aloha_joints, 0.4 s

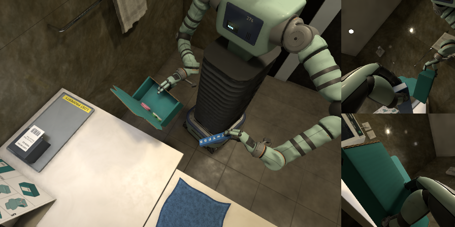R joints 15 21 -47 113 100 73 -135, 481 -98 949, 78 -15 -60, 62 7 78, 49, tips 13 6 105, 18 78 107, 3 57 105. L joints 34 76 -62 85 -5 76 28, 435 276 979, 27 -80 -53, -16 51 -85, 10, tips 12 -27 104, 17 -49 105, 3 -49 105. Torso joints 302. Base. Camera 824 375 1757, -31 -38 -87, -74 67 -2
[0.600, 1.320, -1.087, 1.481, -0.080, 1.318, 0.482, 0.12, 0.012, -0.027, 0.104, 0.017, -0.049, 0.105, 0.003, -0.049, 0.105, 0.271, 0.364, -0.822, 1.969, 1.752, 1.281, -2.351, 0.61, 0.013, 0.006, 0.105, 0.018, 0.078, 0.107, 0.003, 0.057, 0.105, 0.302, 0.000, 0.000, 0.000]

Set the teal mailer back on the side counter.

[0.598, 1.322, -1.086, 1.481, -0.080, 1.322, 0.480, 0.00, 0.014, -0.048, 0.096, 0.017, -0.035, 0.099, 0.003, -0.043, 0.102, 0.269, 0.363, -0.823, 1.970, 1.746, 1.281, -2.350, 0.42, 0.014, 0.021, 0.104, 0.018, 0.077, 0.108, 0.004, 0.051, 0.104, 0.302, 0.087, -0.082, 0.126]
